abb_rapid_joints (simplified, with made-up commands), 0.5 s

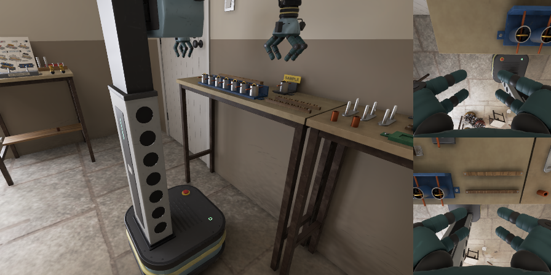R joints 105 73 -108 131 -89 84 -33, 364 -252 983, -1 1 -100, 0 -100 -1, 44, tips 19 -30 114, 19 30 114, -19 30 114, -19 -30 114. L joints 95 103 -103 135 -96 86 -57, 309 367 961, 0 0 -100, 0 -100 0, 44, tips 19 30 114, 19 -30 114, -19 -30 114, -19 30 114. Torso joints 728. Base. Camera -316 -757 1063, 51 74 -43, 82 -57 -1
T_ROB_R: MoveAbsJ [104.8,73.2,-108.3,130.6,-89.1,83.9,-33.1], v10, fine, tool0;
T_ROB_R: g_MoveTo 43.8;
T_ROB_R: Set_thumb [18.6,-29.8,114.2];
T_ROB_R: Set_index [18.6,30.1,114.3];
T_ROB_R: Set_middle [-18.6,30.1,114.0];
T_ROB_R: Set_ring [-18.6,-29.8,113.8];
T_ROB_L: MoveAbsJ [95.3,102.6,-102.6,135.5,-96.0,85.6,-56.9], v10, fine, tool0;
T_ROB_L: g_MoveTo 44.0;
T_ROB_L: Set_thumb [18.6,30.1,114.1];
T_ROB_L: Set_index [18.6,-30.1,114.1];
T_ROB_L: Set_middle [-18.6,-30.3,114.2];
T_ROB_L: Set_ring [-18.6,30.0,113.9];
Set_torso [728.5];
Set_base [0.0,0.0,0.0];

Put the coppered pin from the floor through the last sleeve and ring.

Stop;
